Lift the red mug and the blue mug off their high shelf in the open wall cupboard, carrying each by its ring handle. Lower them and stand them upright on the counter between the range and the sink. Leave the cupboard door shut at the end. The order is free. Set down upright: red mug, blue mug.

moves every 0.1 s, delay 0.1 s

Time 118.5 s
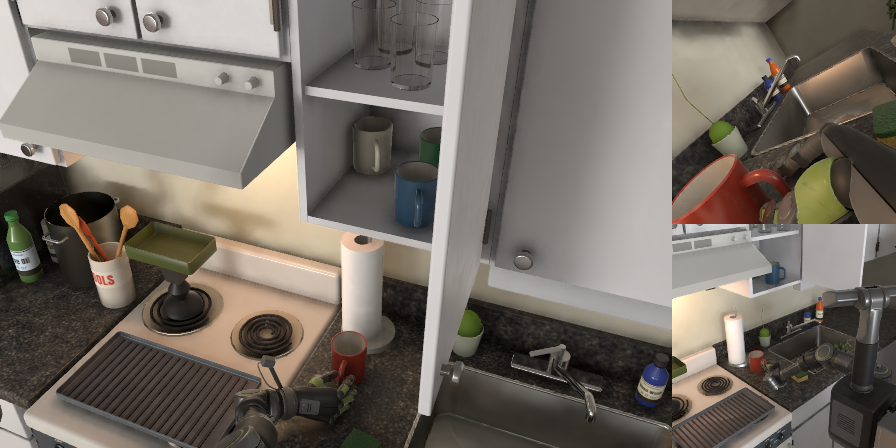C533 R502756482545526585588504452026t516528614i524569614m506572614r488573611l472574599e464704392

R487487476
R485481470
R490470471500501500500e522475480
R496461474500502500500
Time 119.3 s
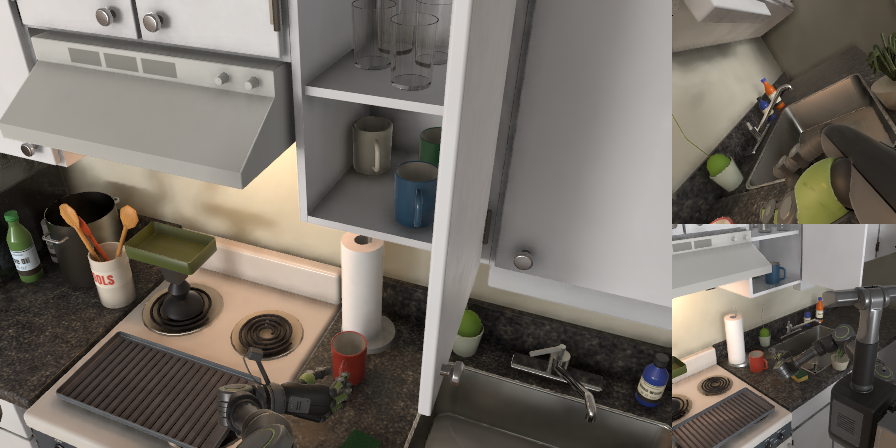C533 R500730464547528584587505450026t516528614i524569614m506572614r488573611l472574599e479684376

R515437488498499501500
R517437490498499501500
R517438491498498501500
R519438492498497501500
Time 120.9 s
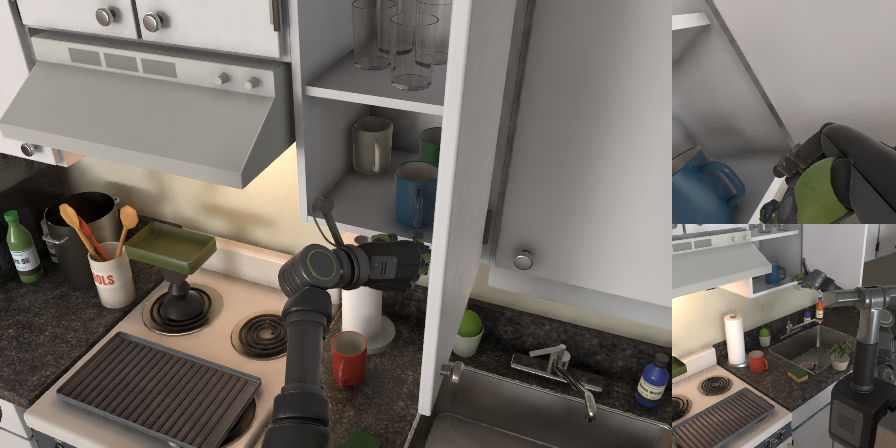C533 R530641451519533592598502479026t516528614i524569614m506572614r488573611l472574599e482666348

R506478490502494497500
hold
hold
R498500501500500500500
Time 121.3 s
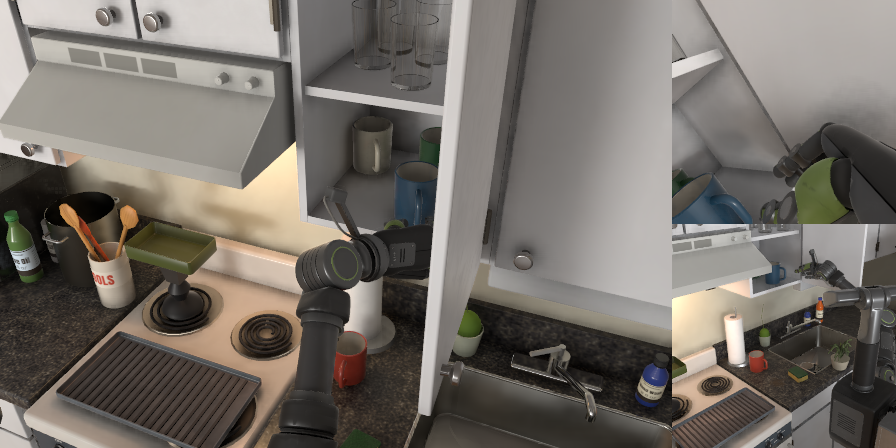C533 R532635448515531594599500484026t516528614i524569614m506572614r488573611l472574599e482666347

hold
hold
R499505511500501500500
R499510524500502500500
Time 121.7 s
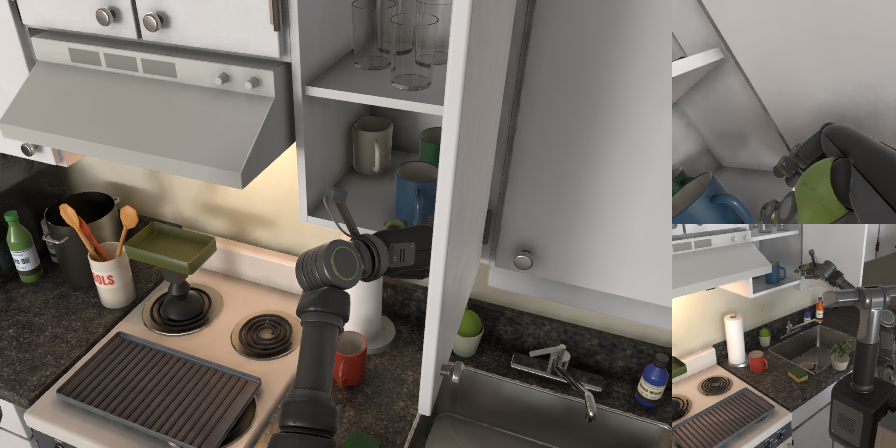C533 R532636449515531594599500484026t516528614i524569614m506572614r488573611l472574599e482666347

R499514533
R500513533500502500500
R502511529
R502507525
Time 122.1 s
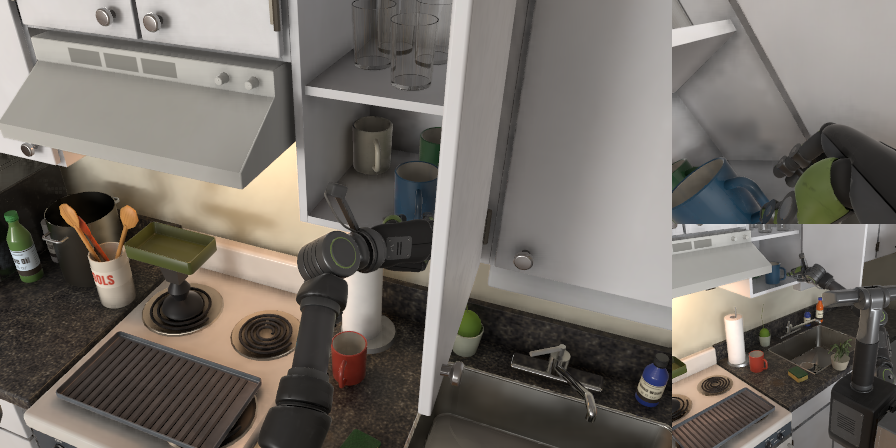C533 R533641461517531593598500482026t516528614i524569614m506572614r488573611l472574599e479665357

R502504521
R501502517500501499500
R500501511
hold
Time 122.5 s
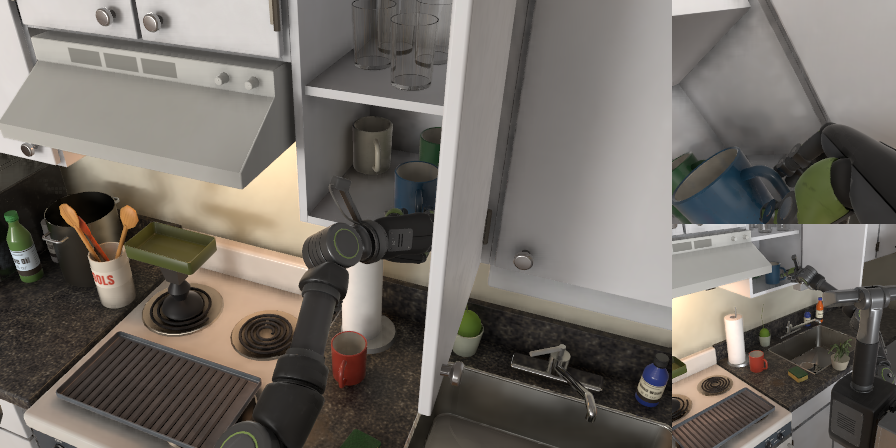C533 R534642468518531593598500481026t516528614i524569614m506572614r488573611l472574599e475665365

hold
hold
hold
hold
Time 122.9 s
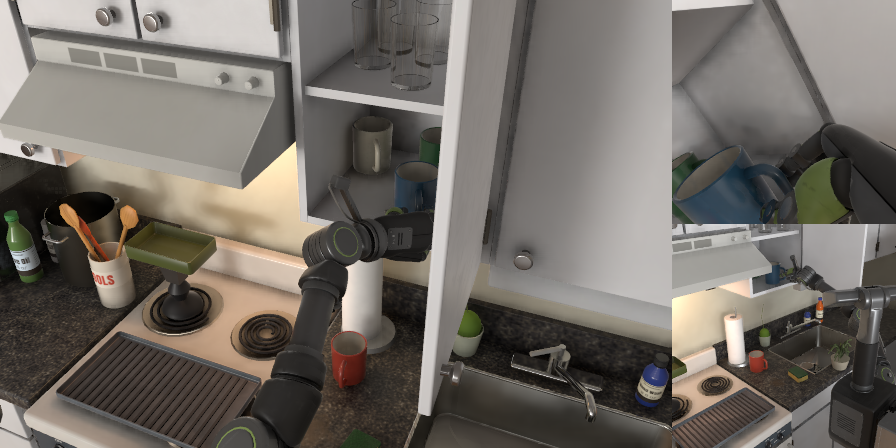C533 R534642468518531593598500481026t516528614i524569614m506572614r488573611l472574599e475665365

hold
hold
R498499499
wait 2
Rt500506500i500494499m500494500r500496500l500496500
hold
Rt500506500i500494499m500494500r500496500
Rt500506500i501495499m500494500r500496500
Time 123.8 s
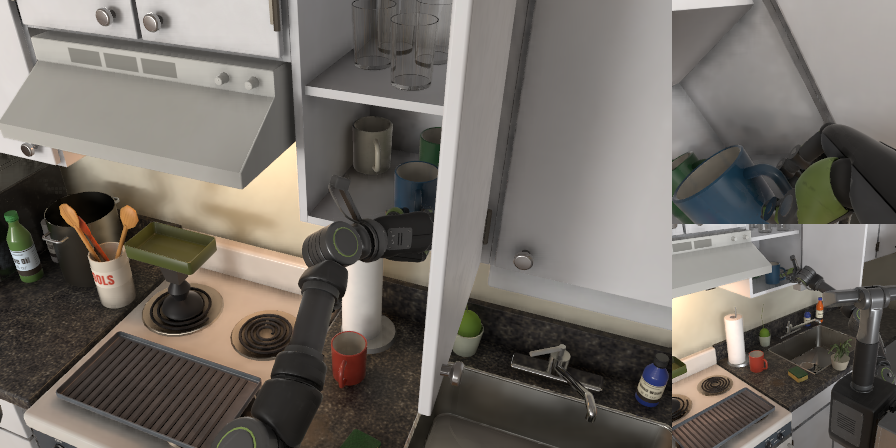C533 R534642468518531593598500481016t516532614i524561612m506567615r488569611l472570599e475665365

Rt500506500i501495499m500494500r500496500
Rt500506500m500494500r500496500l500503500
Rt500506500i500499500m500494500r500496500l500505500
Rt500502499m500494499r500496500
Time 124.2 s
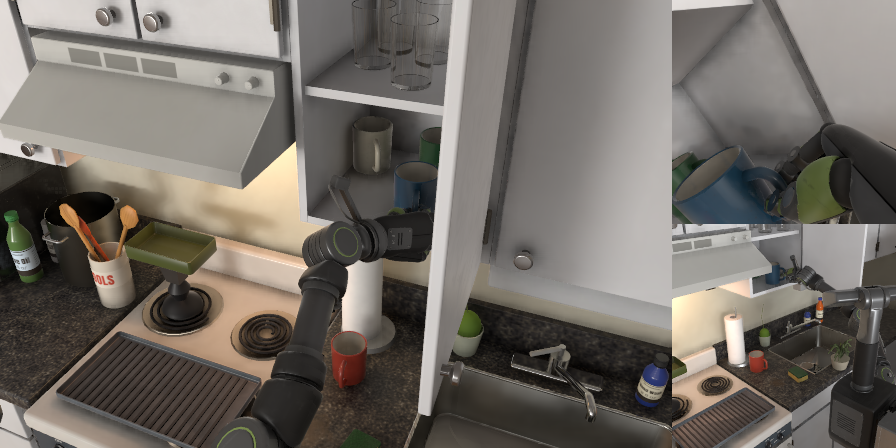C533 R534642468518531593598500481006t516537614i525558612m506561615r488565611l472571599e475665365

Rt501510497i499495499m500497499r500494500
Rt504527487i498487495m500494496r500490500l501500500
Rt507540476i497480491m499490495r500490500l500498500
Rt508542472i496479490m499488494
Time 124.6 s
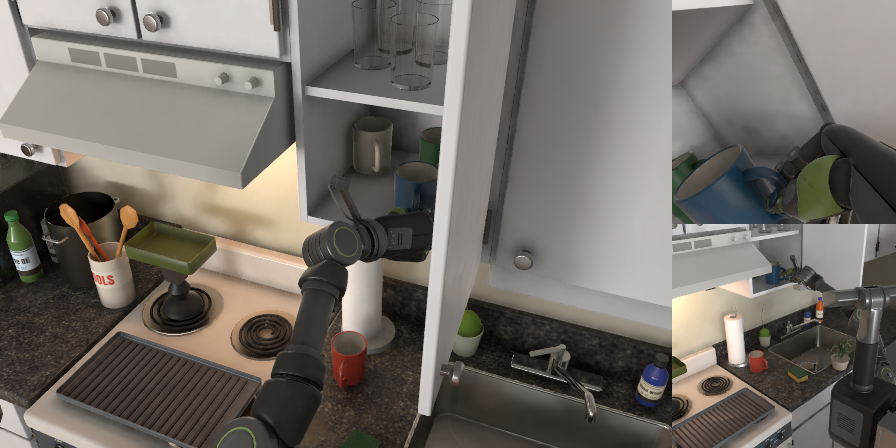C533 R534643468518531593598500481001t516540613i526556611m506559614r488557612l472574599e475665365

R497495499i496479489r500492497
R495489498r500490497l500502500
R493482497
R491477495
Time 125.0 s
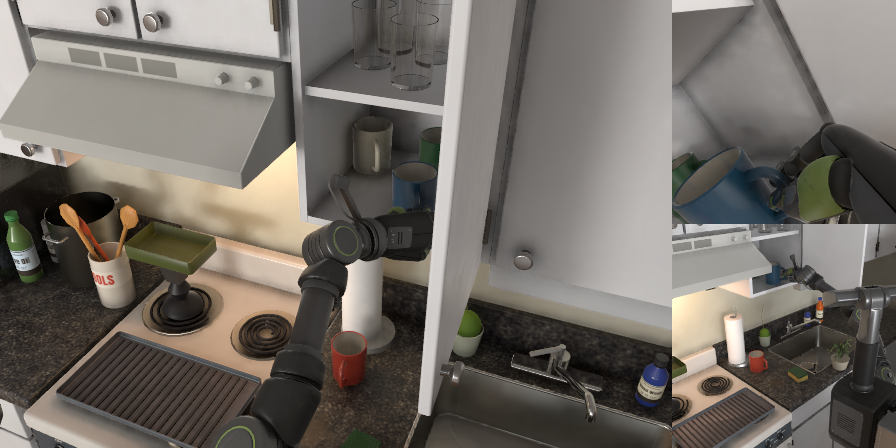C533 R534641468518532593598500481000t514542613i525556611m505559614r488556613l472574599e474664366

R491479495t510539474l500498500
R494486496r501492497
R497494498501500500500
Rl500502500
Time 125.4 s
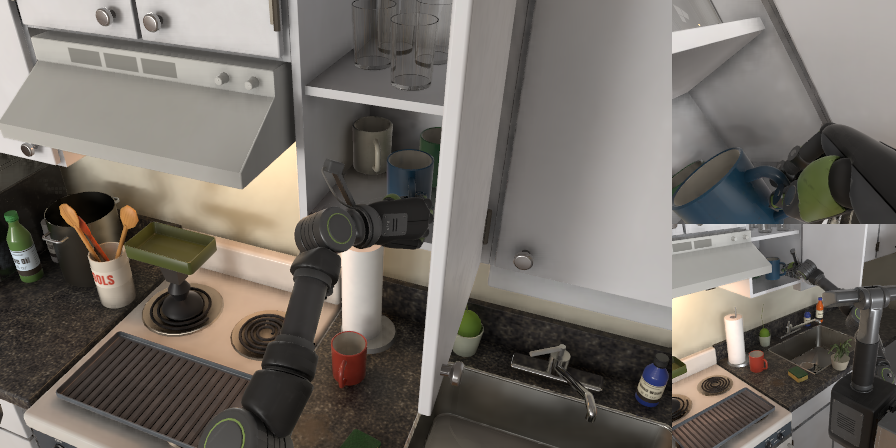C533 R532635467518532593598500481000t514542612i525556611m505559614r488556612l472572599e472662367

Rt510539474r500489496
R496498497
R487497487l501498500
R477496475501501500500
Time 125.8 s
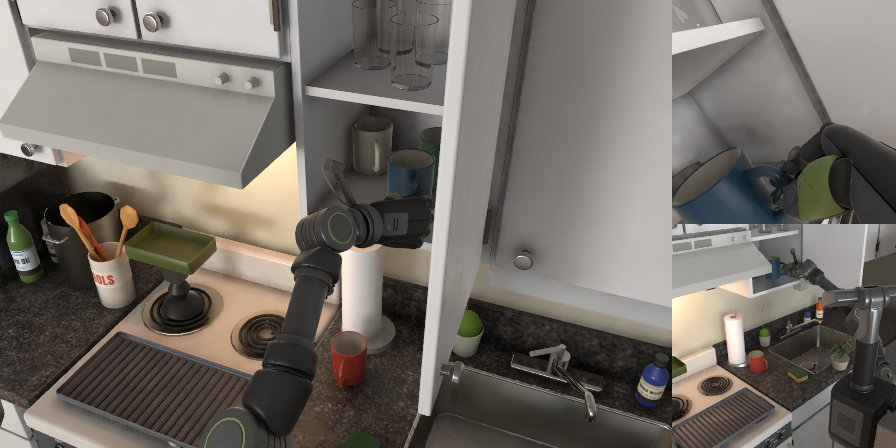C533 R532635467518532593598500481000t515542613i525556611m505559614r489556612l472575599e473662365

R467495462501502500500
R460497455501502500500
R455504454500503500500
R456515459l500501500e515514463
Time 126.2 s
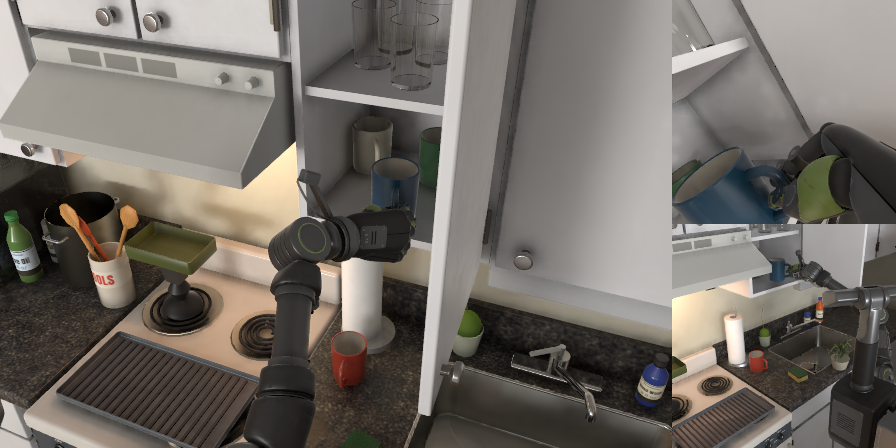C533 R520635453520531593598500479000t515542613i525556611m505558614r489555612l472572599e479662348

R463533472500503501500
R471549486
R479560499500502501500
R483562505500502500500
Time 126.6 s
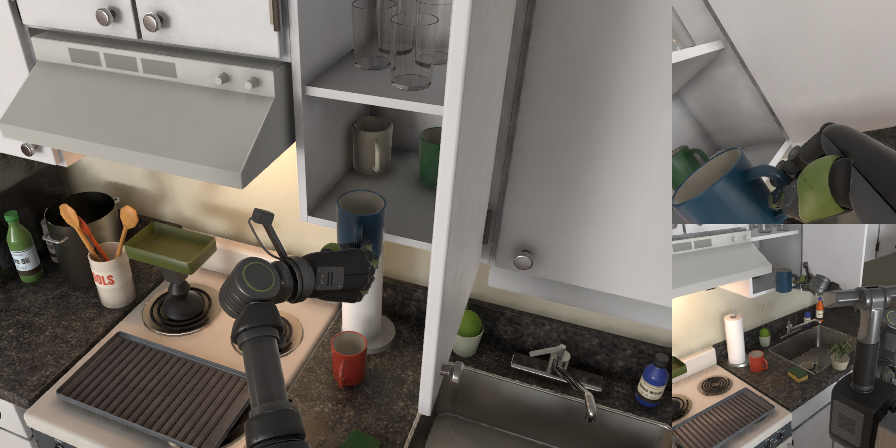C533 R507648444523531592597501475000t515542612i525556611m505558614r489555612l472573599e484670339

R485563507
R485563507500502500500
R485562506t510538475m500488494r500489496l500499500
R484562505500502500500
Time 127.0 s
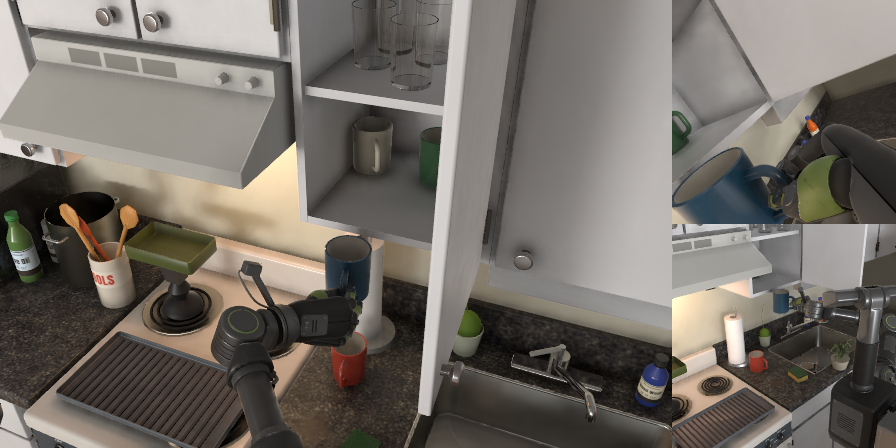C533 R502672447526531591596500473000t515542612i525556611m505558614r489555612l472573599e487675340

R483562505500503500500
R481562505500504500500r499493497
R480560504500505500500t508539475i496478489l500501500
R479561503500506500500e497504533
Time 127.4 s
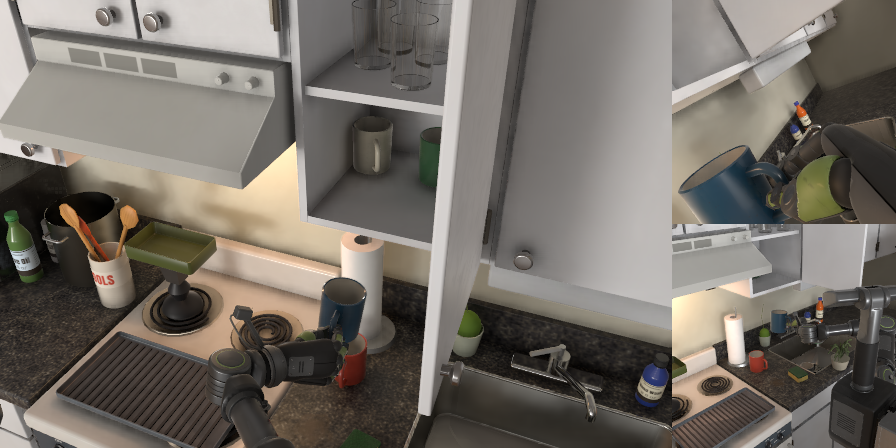C533 R497696449530532590595500469000t517541613i525557611m504557614r488552611l472572599e487676347

R478560503501507500500
R477560503501507500500
R477559503501507500500
R477559502500508500500
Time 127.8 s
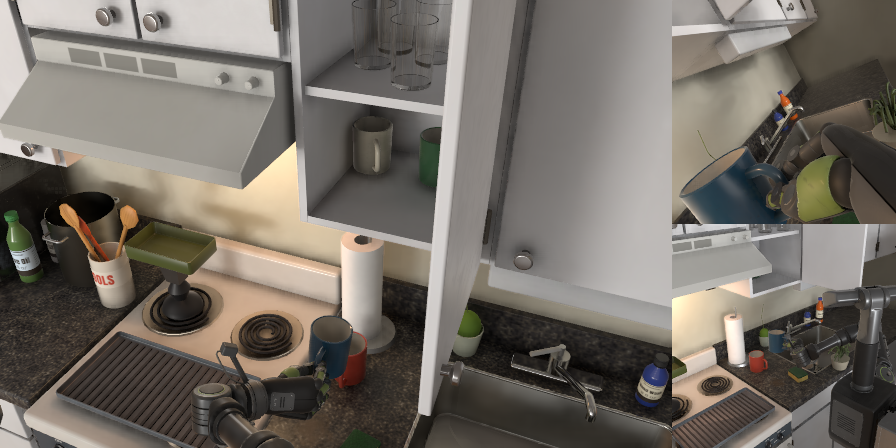C533 R489719450537531587592500461000t517541613i526557611m504557614r488553611l472573599e484679363

R480557501500507500500
R485553501500505500500t507539475l500499500
R492545500
R496537499
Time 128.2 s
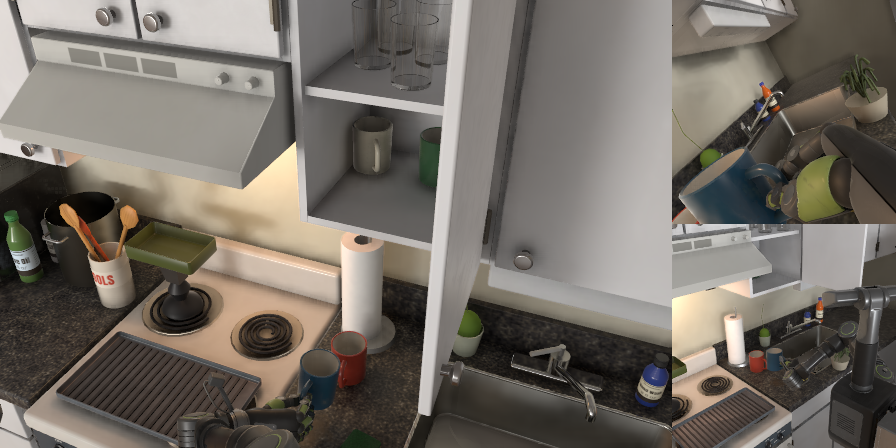C533 R483741451544532584588500453000t516541613i526557611m504557614r488553611l472573599e478687378

R497522498
Rt507539475r501493497l500501500
R498500499501500500500
hold
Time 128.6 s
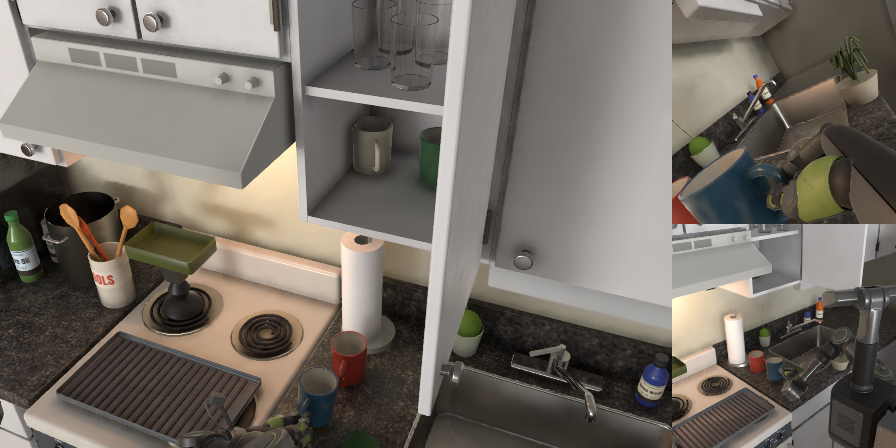C533 R482749451544532584588500453000t515541613i526557611m504557614r488554611l472573599e477690380

R499498499
R498501500
R498507501
R497513501
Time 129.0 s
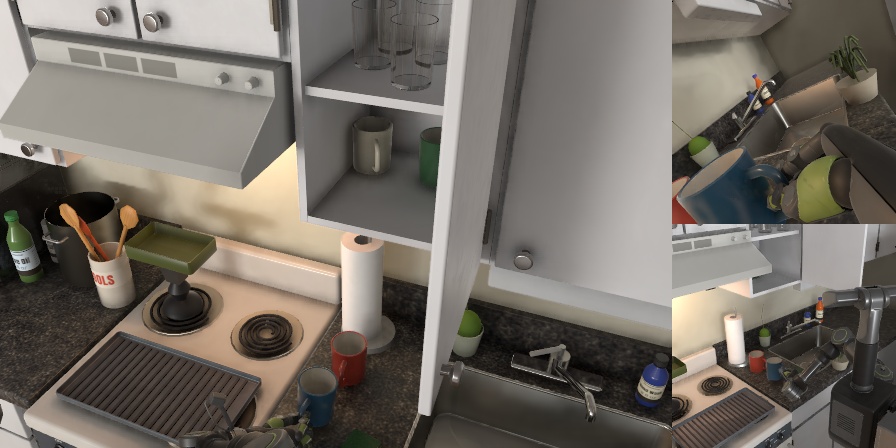C533 R482750451544532584588501453000t515541613i526556611m504557614r488554612l472573599e477691380

R498513500
R497511499
R495508499
R494506499500500500500t503522491i497488496m501494498r500496498
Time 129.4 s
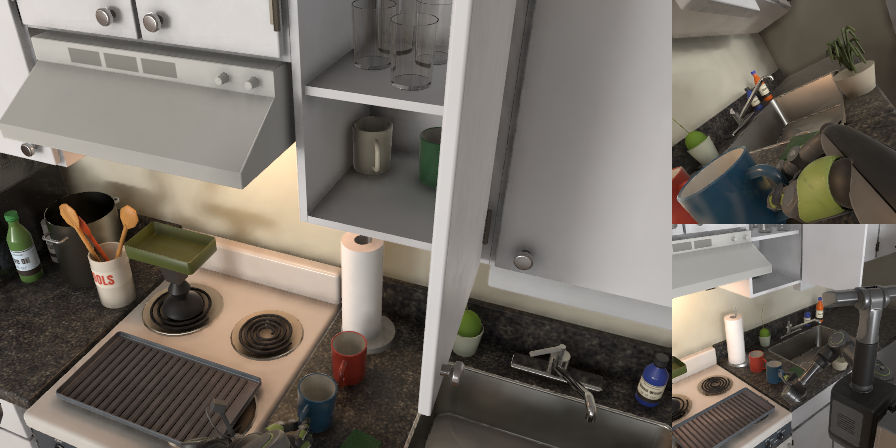C533 R482755451544531584588501453000t515541613i526556611m504557614r488554612l472573599e476694382

Rt501500500i500499500m500499500r500499500
Rt500499500i501501501m500501500r500501500l500501500
Rt500499499i501501500r500502500l500502500
Rt500500499i500502500m499502499r500501499l500503500
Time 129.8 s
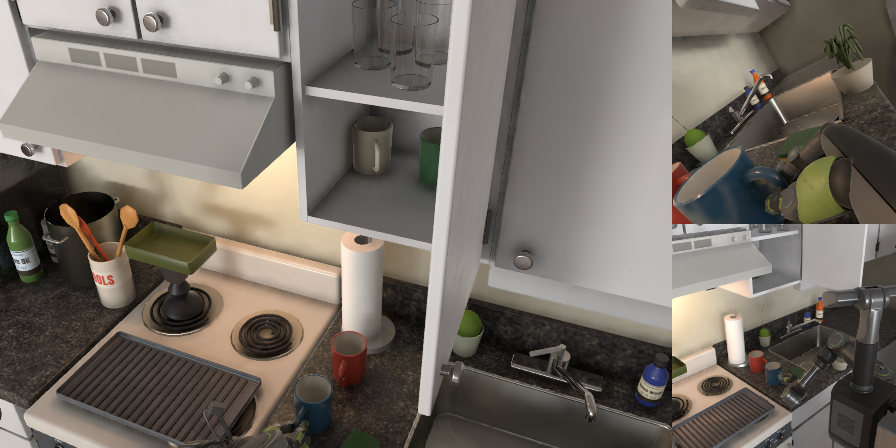C533 R481756451544532584588501453005t515537614i526557611m504559614r488556612l472574599e475695383

Rt500500499i500503501m499503500r500504500l500503499
Rt501494499i501513502m500509500r500514501l500506499
Rt501489499i500520502m501512500r500514500l500511497
Rt501491500i500514502m502510500l500509498
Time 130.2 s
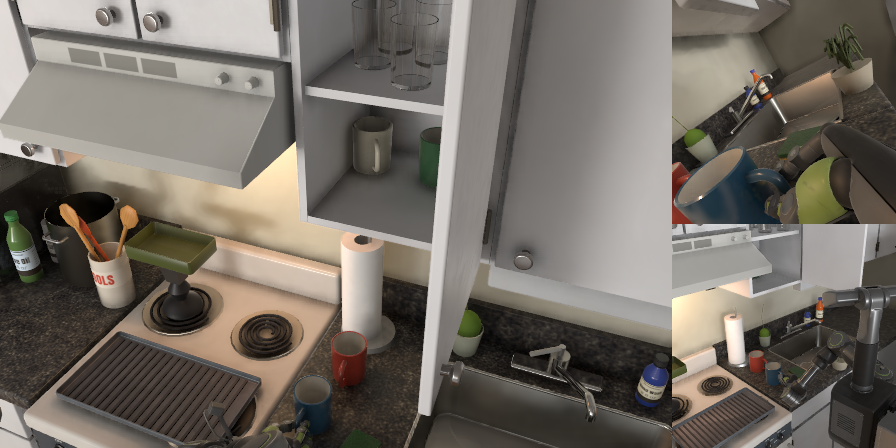C533 R481756451544531584588501453018t516532612i526565613m504566614r488566612l472579598e475695383

Rt501496501i499508501r500507499l500505499
Ri500502500m502502500l500501500
Rl500498501
Rt500501500m501500500l500497501
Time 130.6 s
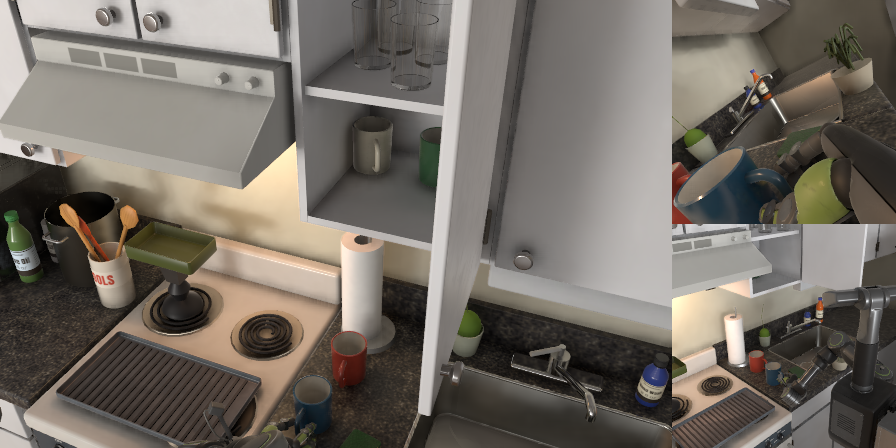C533 R481756451544532584588501453028t516527613i525572614m506572614r488573611l472583597e475695383

Rl500496501
Rl500496501
Rl500496501
Rl500496501
Rl500496501
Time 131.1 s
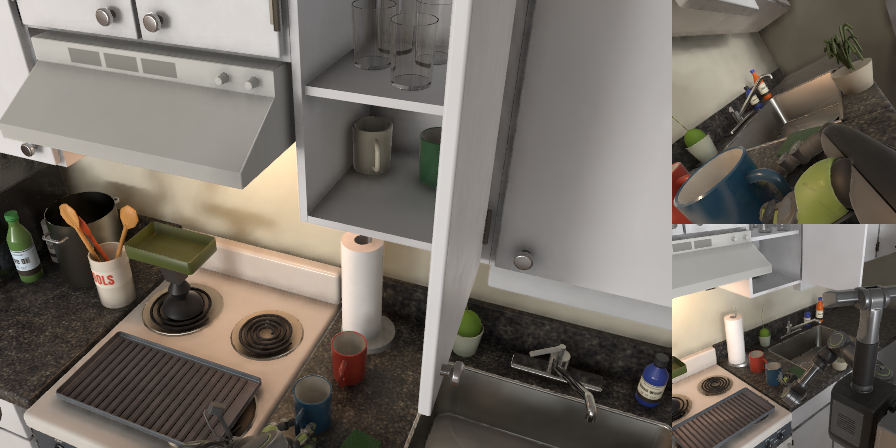C533 R481756451544532584588501453028t516528613i525572614m507572614r488573611l472578598e475695383

hold
Rl500498500
R499500500
hold
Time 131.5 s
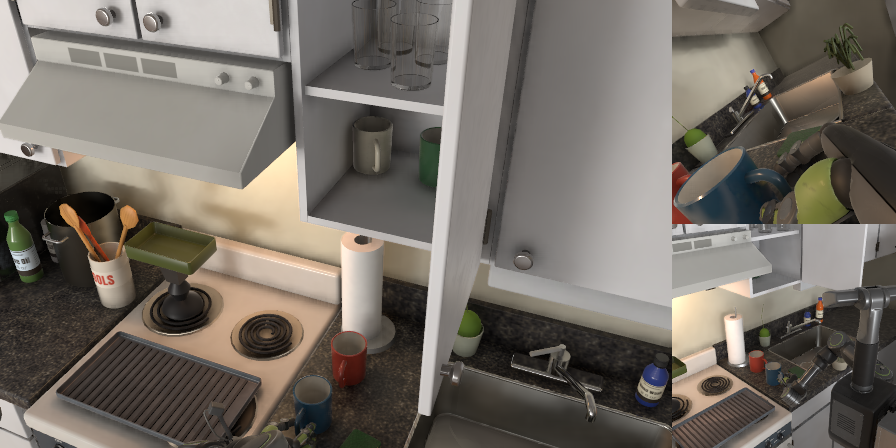C533 R481756451544532584588501453028t516528613i525572614m507572614r488573611l472574599e475695383

Rl500499500
Rl500500501
hold
R498499498
R495497492
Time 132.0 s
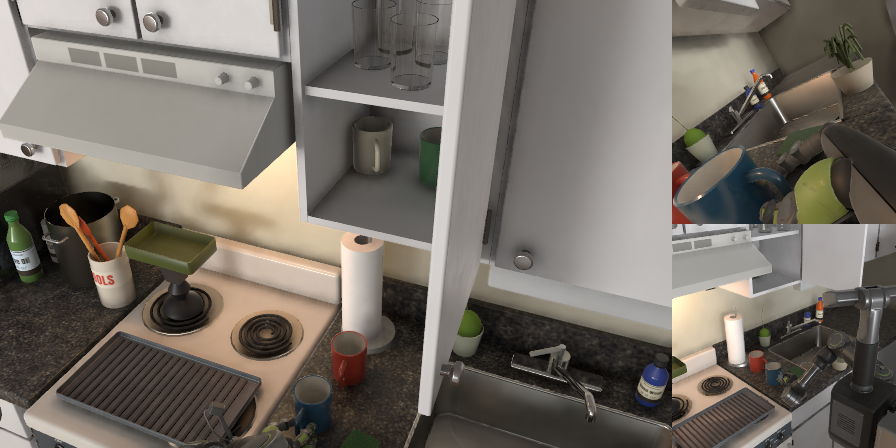C533 R481756451544532584588501453028t516528613i525572614m507572614r488573611l472573599e475695383

R491494484
R486488476
R486480471501500499500t500502500i500501500m500498500r500498500l500497500
R498469472504498497500t500508500i500495500m500493500r500492500l500494500e516486477
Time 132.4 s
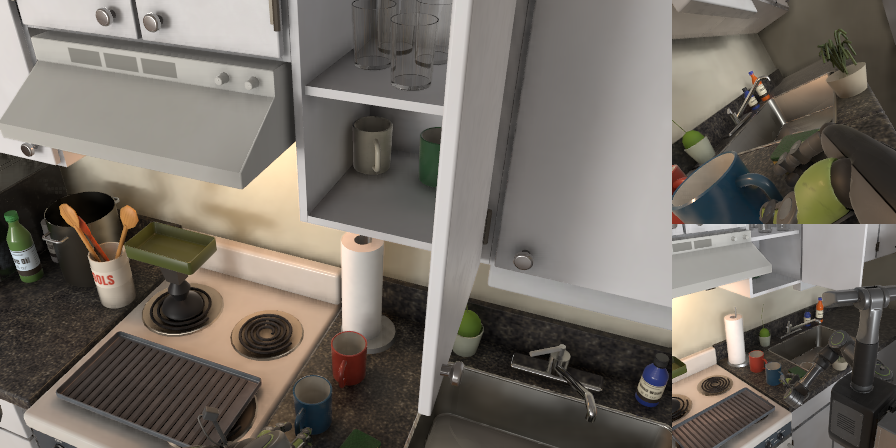C533 R478754445544532584588501453028t516528613i525572614m507572614r488573611l472572599e477692380

R514459476509495494500t500511500i500492499m500489500r500489500e521480465
R525451479512493492500i500492499r500490500l500495500
R529450480513493492500t500505500i500492499m500495500r500495500
R530450479514493492500t500505499i500501501m500499500r500497500
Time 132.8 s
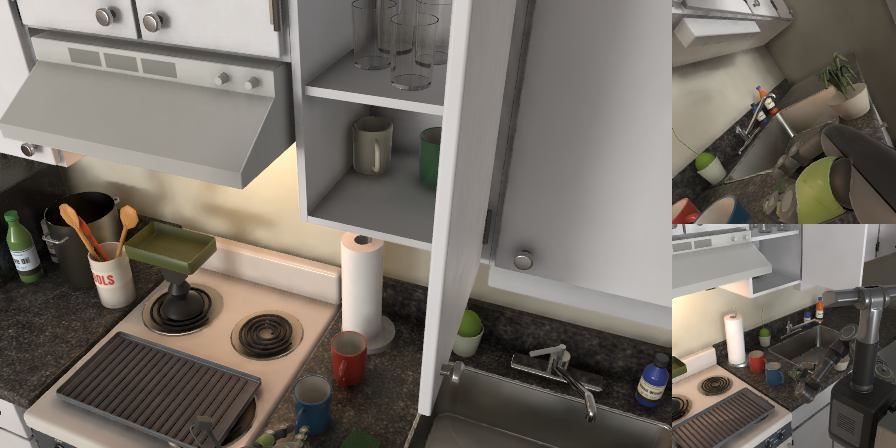C533 R483738436540519590591499459009t516538613i525565613m507562614r488562611l473562599e485684365

R531453479514493492500t502518493i499495499m500496499
R528460481513493492500t500501500i500498499m500499500
R526468484511494493500t501506498i499495499m500498500e507509440
R524472486510494494500t499492503i500501500m500501501e501508448
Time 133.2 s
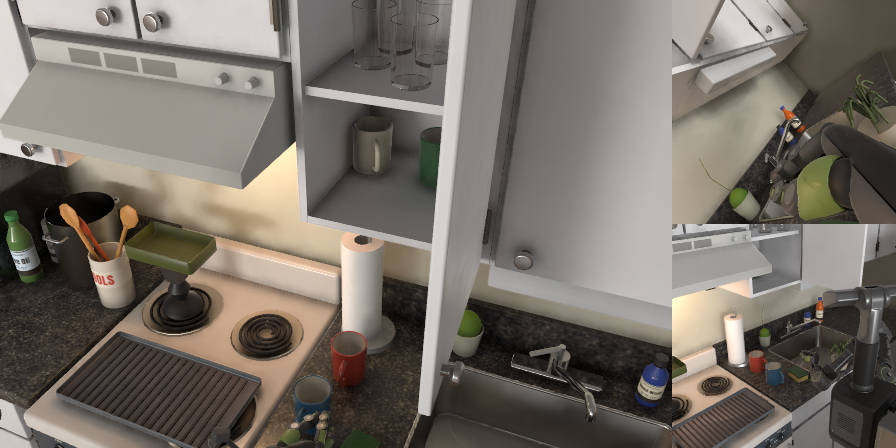C533 R494721429532500595595496468000t517546611i525559612m507560614r488561611l473562599e489682341

R526473487510494494500e493487464
R530471485511494493500e484459484
R537469481513494492500e475442502
R542466478514493491500e470442511
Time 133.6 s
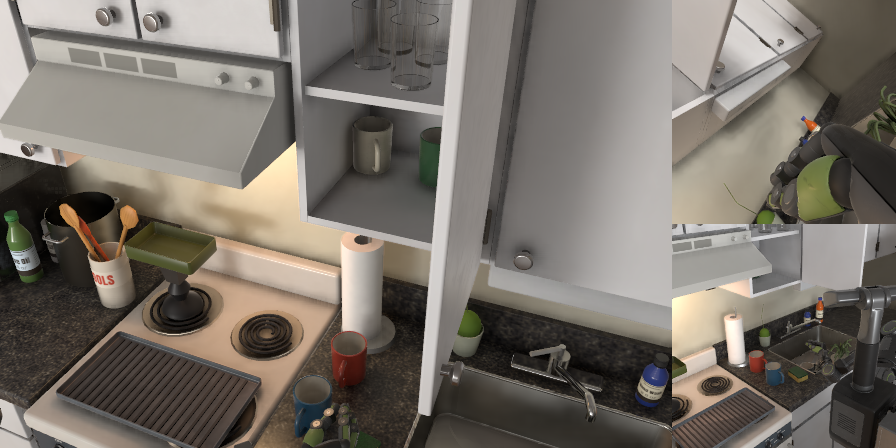C533 R504711424523485596597492475002t516540613i524558611m507560615r488561611l473562599e484671333

R545465478515492491500e472454517
R546464478515492491500e478469521
R546465478516492491500e485481524
R546464479516491491500e491490527
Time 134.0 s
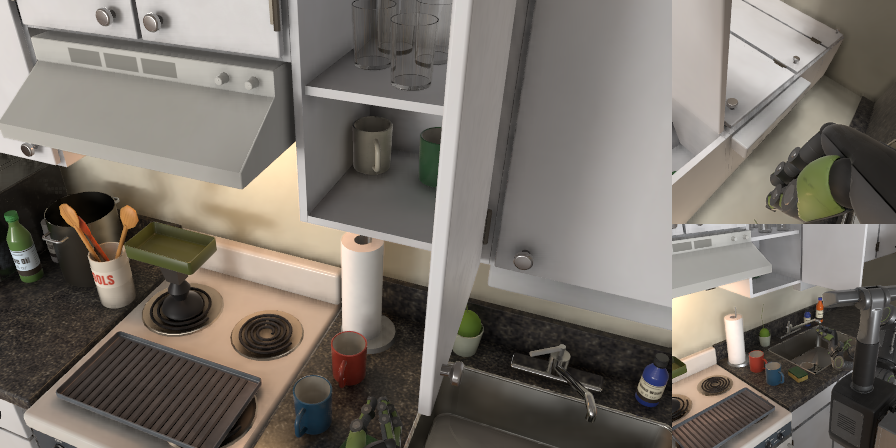C533 R521698415510465593597484483003t516540613i524558611m507560615r488561611l473562599e476657340

R545464479516491491500e497498527
R544464480516491491500e504506521
R544464480516492492500e512514508
R544464480515492492500
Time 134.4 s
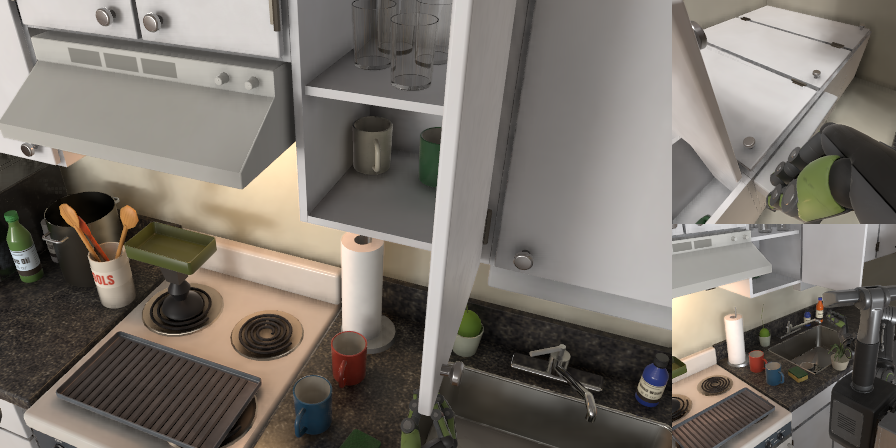C533 R538684407493447585596474492003t516540613i524558611m507560615r488561611l473562599e476659348

R541460480515493492500
R533454483513493493500
R523446488510495495500
R510442494507497498500e492489499
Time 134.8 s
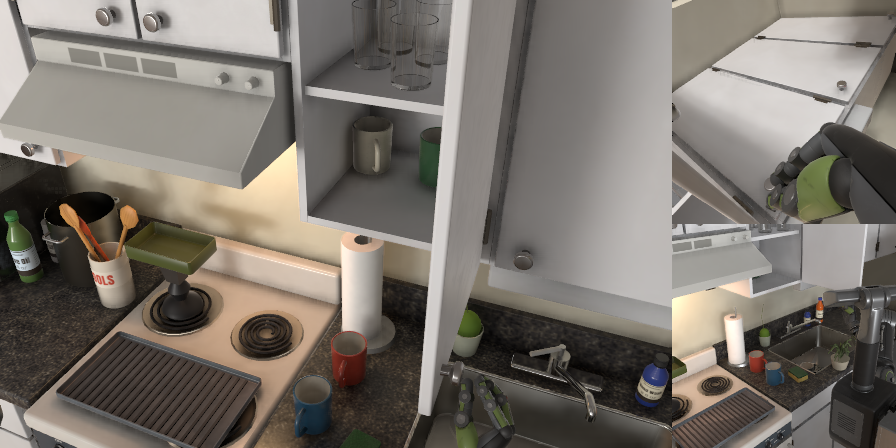C533 R552668400479435573594465497003t516540613i524558611m507560615r488561611l473562599e481664345

R500442498504499499500e483479508
R493447501e477476516
R492459502e480481516
R495477501e488490510
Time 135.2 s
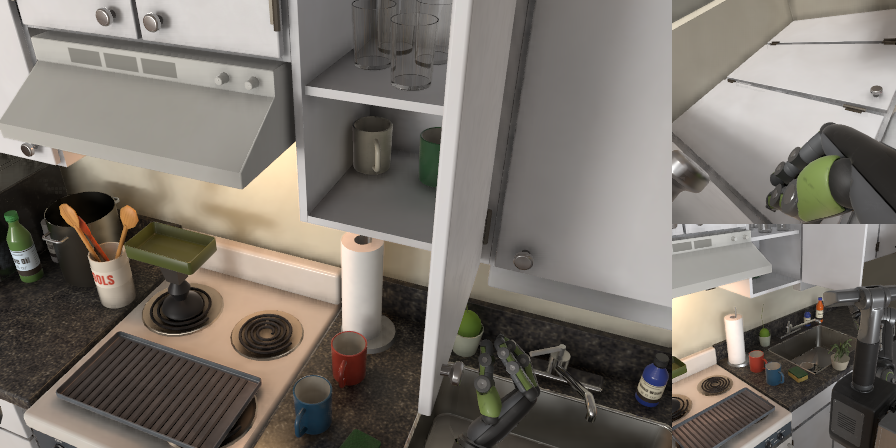C533 R553647399476433570593464497003t516540613i524558611m507560615r488561611l473562599e474656350

hold
hold
hold
hold
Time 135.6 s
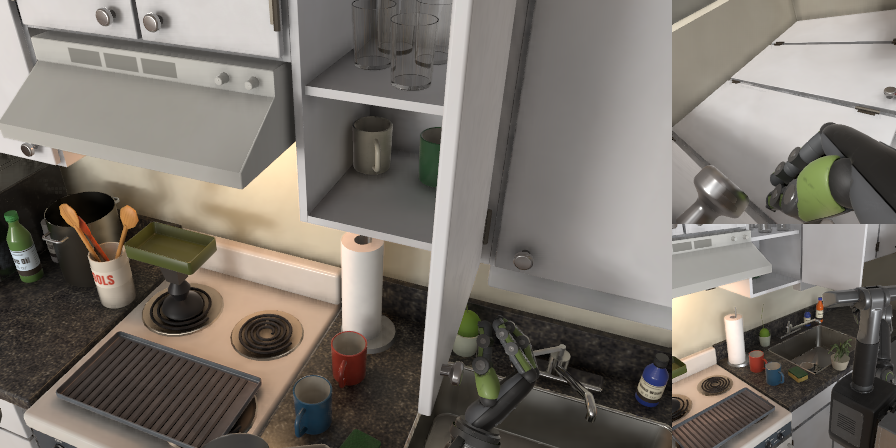C533 R552644399476432570593464497003t516540613i524558611m507560615r488561611l473562599e472655351

hold
R497499501
hold
R498499501
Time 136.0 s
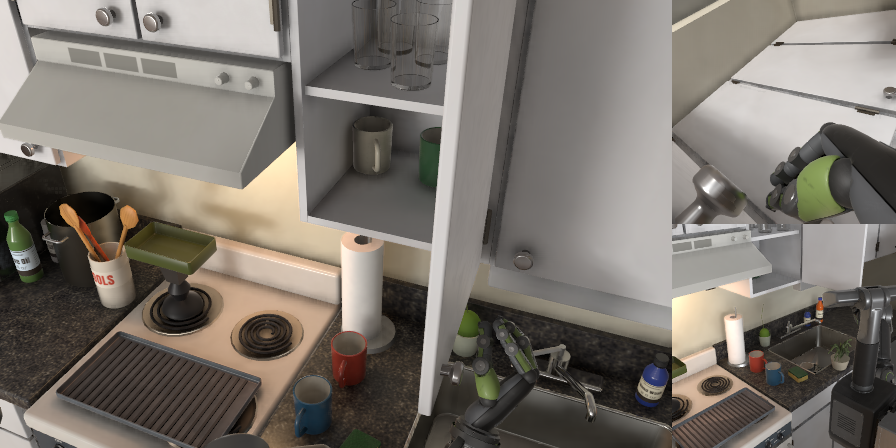C533 R552644400476432569593464497003t516540613i524558611m507560615r488561611l473562599e472655351

hold
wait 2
R487499504e493494506
R477499508e484488511
R466499512500499500500e477484515
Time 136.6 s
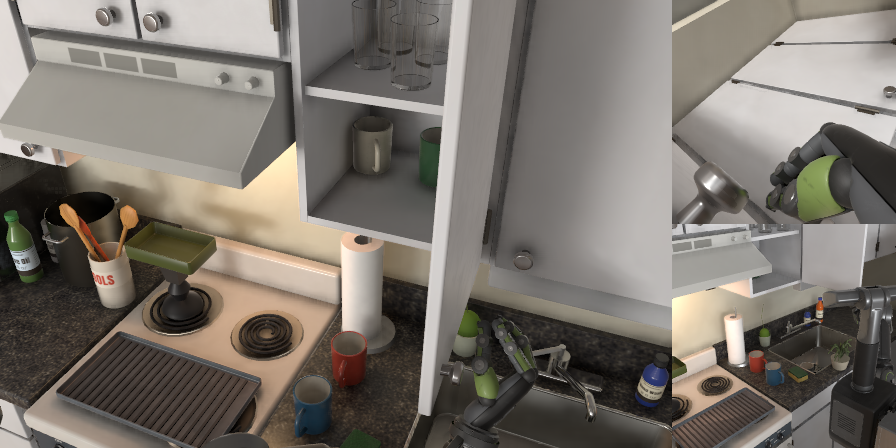C533 R550644400476432569593464497003t516540613i524558611m507560615r488561611l473562599e470653352

R462498514499498500500e474485517
R459499517498497501500e472485514
R456498522497495501500t500496501e468486517
R455498526497495502500e468488518
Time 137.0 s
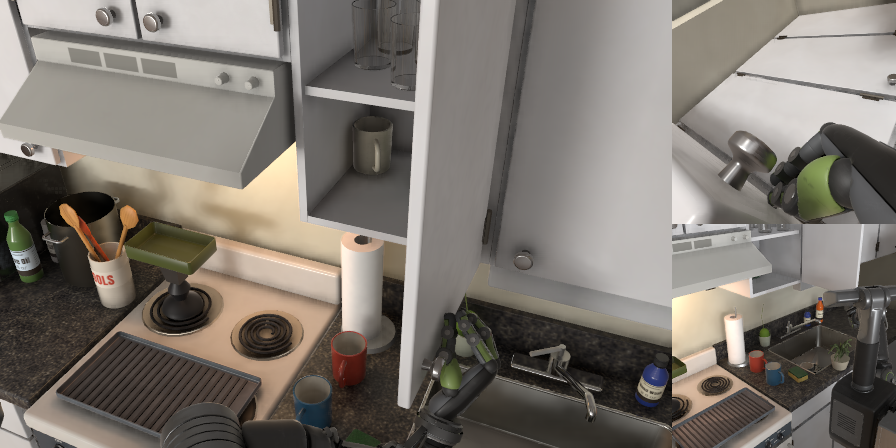C533 R537644406476433570594466499001t516542613i524558611m507560615r488561611l473562599e459647358

R456498530497494501500t500496501e469491516
R460499535497494501500e474493512
R464499538497494501500
R468499541497494502500t500499500
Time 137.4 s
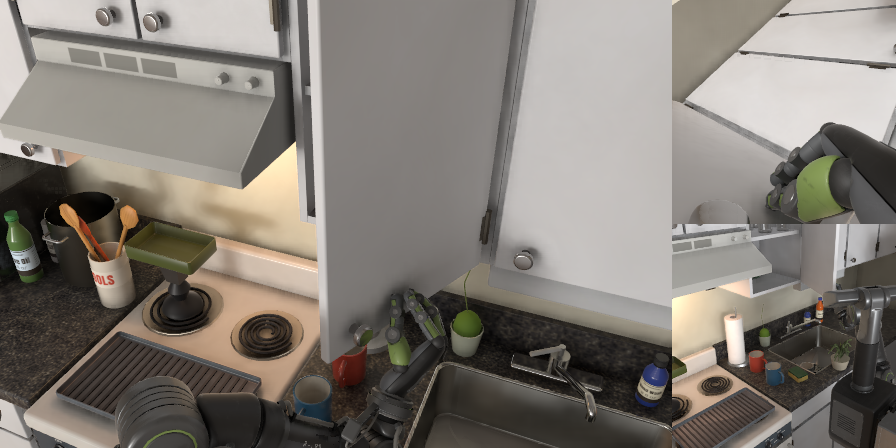C533 R521644418472435571594468508004t516539613i524558611m507560615r488561611l473562599e448644363

R471500543496494502500t500501500
R475499545496494502500
R480499544496495501500
R486499542497495501500
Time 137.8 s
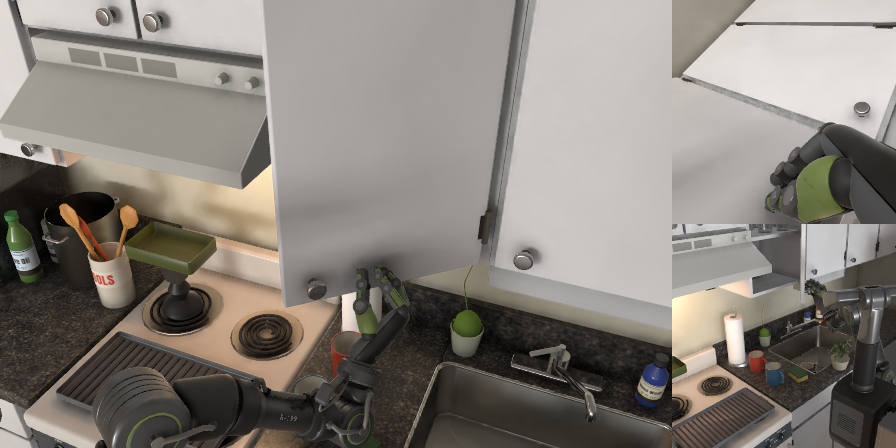C533 R511644434469437571594471516004t516539614i524558612m507560615r488561611l473562599e444644367

R491499539497496501500e499508516
R494499536497496502500
R495499533497497502500
R497499528497497501500
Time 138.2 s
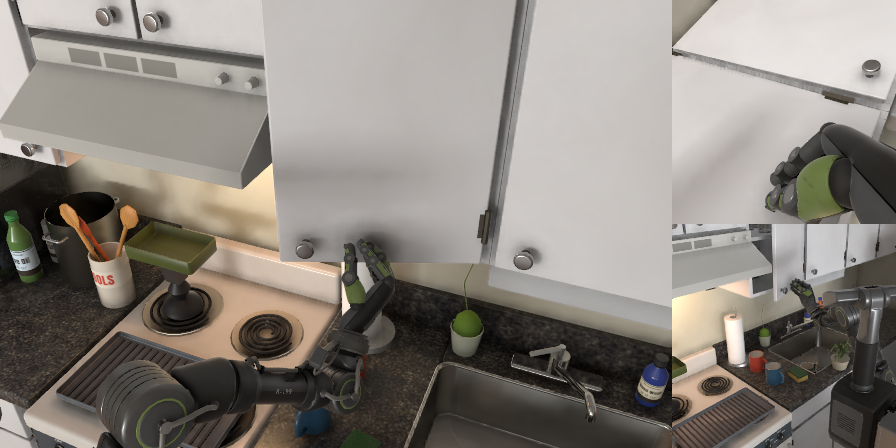C533 R508644449466439572594473522003t516540614i524558612m507560615r488561611l473562599e444647373

R499499524498498501500
R501499521498498501500
R501500519499498501500
R501499517499498500500
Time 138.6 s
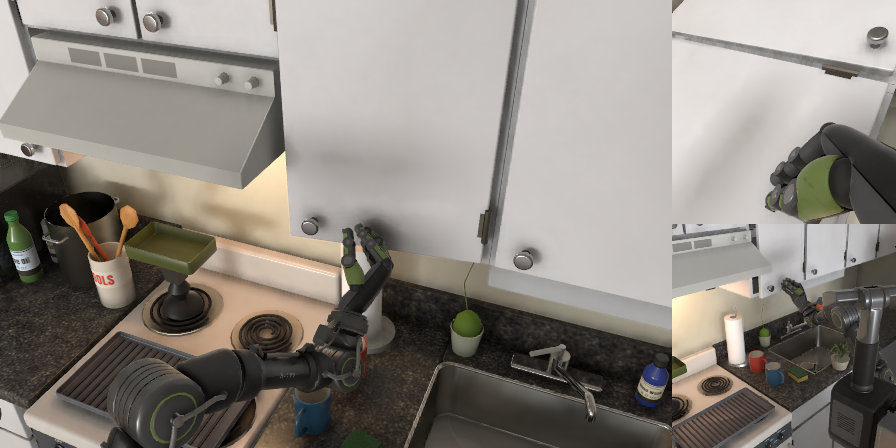C533 R509644458464441572593475526003t516540614i524558612m507560615r488561611l473562599e447650376

R500499515499498500500
R500499510
hold
hold
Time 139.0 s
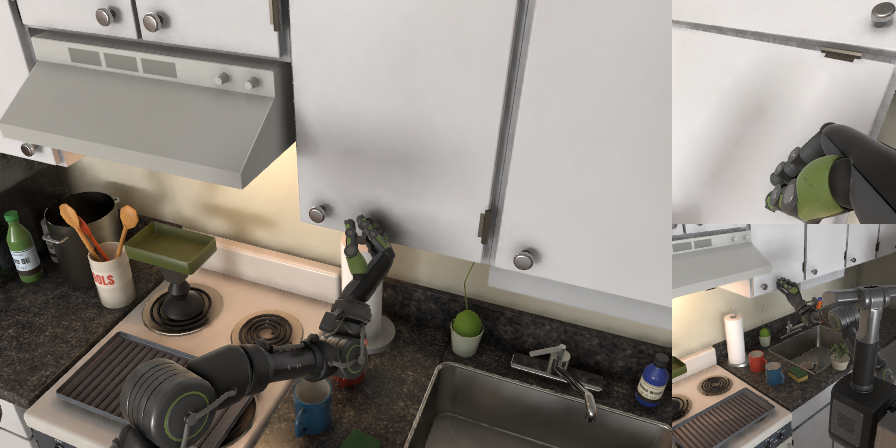C533 R509644463462441572593475528003t516540614i524558612m507560615r488561611l473562599e449653378

hold
hold
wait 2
R499499498
hold
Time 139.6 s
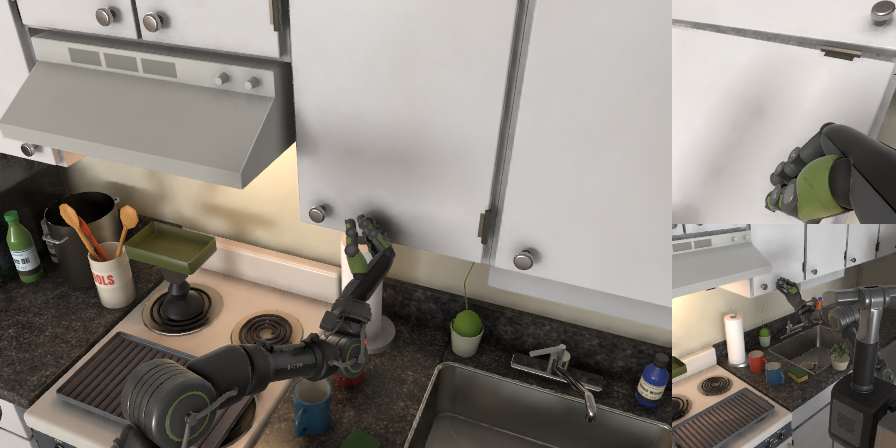C533 R510644463463441572593476528003t516540614i524558612m507560615r488561611l473562599e449652378

hold
hold
R498503485t500499500i501504501m500502500r500502500l500502500
R497508469t500493500i501510502m500507500r500507500l500508500e493490489
R497512453t500488500i501515502m500512500r500513500l500510500e492486484
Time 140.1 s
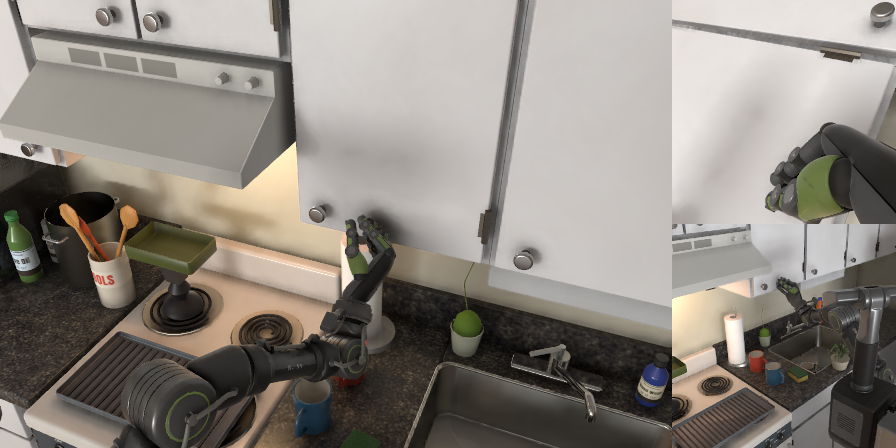C533 R510645460463441572593476528005t516539614i525559612m507561615r488562611l473562599e448651376

R497513448500500500500t500483500i500518502m500515500r500516500l500514499
R498514447t500481500i500519500m500517500r500513500l499515498
R498514450t500481500i500520499m500518500r500518500l499516497
R498512457t500481500i500520498m500519500r500519500l499516495
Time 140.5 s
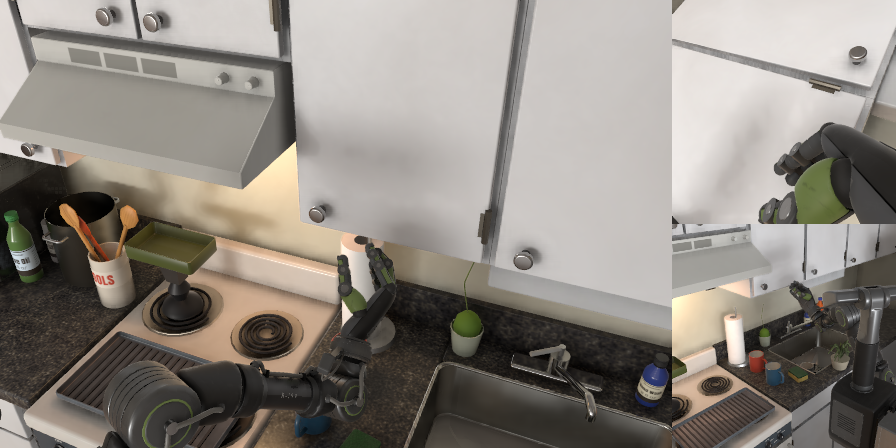C533 R509650442464442572593476528041t516521614i525578614m507579615r488578612l473577598e446646369

R498510466t500481499i500519496m500519499r500520499l499515495
R498505479t500485499i500514496m500514499r500513498
R498502491
Rt500496500r500503499l499506497
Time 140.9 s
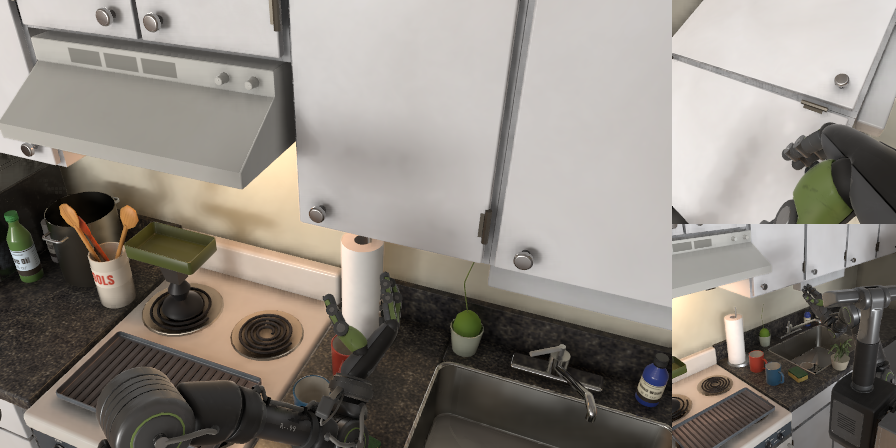C533 R509654430463442572593476528081t516500613i525596611m507600614r488600610l472592594e446644365

Rl499505497
Ri500503499
hold
hold
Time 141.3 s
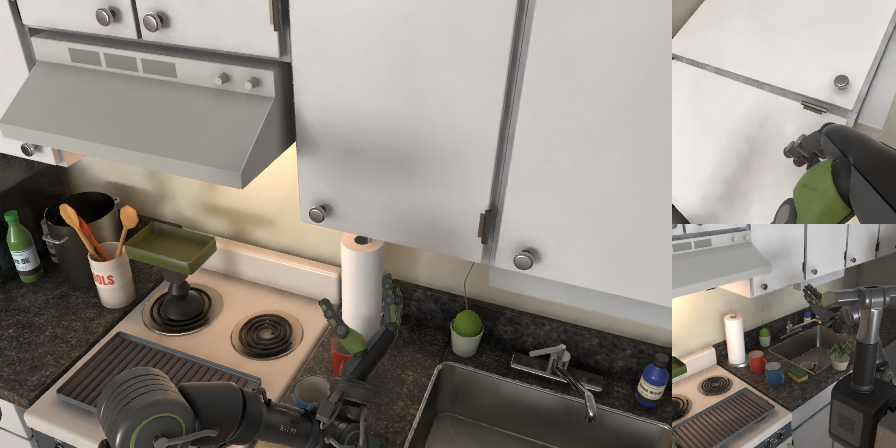C533 R509654430463441572593476528083t516498613i525598610m507602614r488602610l471595592e446644366

hold
hold
hold
hold
